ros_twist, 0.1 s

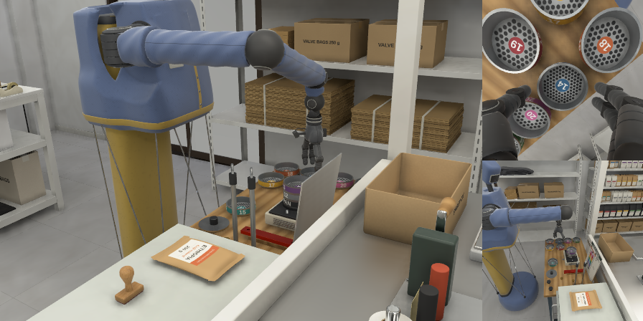R 616 197 817, 0 -1 -100, -66 75 0, 115, tips 0 -70 176, 15 68 178, -15 68 178. Base. Camera 1409 -1475 1556, -53 77 -36, 83 55 -4

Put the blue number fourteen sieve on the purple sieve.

twist: {linear: {x: -0.001, y: -0.007, z: -0.064}, angular: {x: 0.00, y: 0.00, z: 0.00}}
gripper: {position: 0.116}
thumb: {thumb_x: 0.000, thumb_y: 0.000, thumb_z: 0.000}
index: {index_x: 0.000, index_y: 0.000, index_z: 0.000}
middle: {middle_x: 0.000, middle_y: 0.000, middle_z: 0.000}
cmd_vel: {linear: {x: 0.000, y: 0.000}, angular: {z: 0.00}}
